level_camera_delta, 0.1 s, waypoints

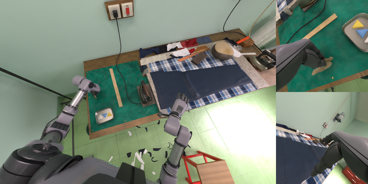R 271 638 177, 28 84 47, 46 -55 70, 96, tips 15 -12 123, 26 105 124, 5 106 125, -16 106 122, -40 102 103. L -394 792 287, -43 89 -17, -82 -46 -33, 0, tips 15 -38 126, 21 -51 126, 5 -51 126, -11 -47 121, -28 -48 109. Base. Camera 883, 0 93 36, 100 0 0

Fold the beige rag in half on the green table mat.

R500500500500500500500 L490504494493503516500t500489497i499505499m500504498r500500500l500499500 B500500500
